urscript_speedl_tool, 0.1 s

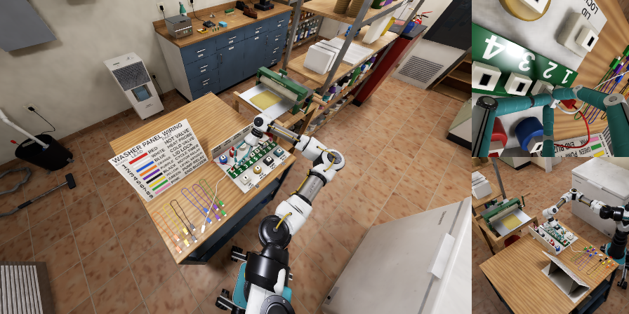R 14 836 516, -46 79 -42, -60 -62 -50, 7, tips 0 -6 198, 12 3 198, -11 3 198. Base. Head -71 56. Camera 900, 0 83 56, 100 0 0

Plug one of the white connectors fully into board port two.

speedl(in_tool([0.000, 0.000, 0.000, 0.00, 0.00, 0.00]), a=5)
rq_move(247)
set_thumb([0.000, 0.000, 0.000])
set_index([0.000, 0.000, 0.000])
set_middle([0.000, 0.000, 0.000])
set_base([0.000, 0.000, 0.00])
set_head([0.00, 0.00])
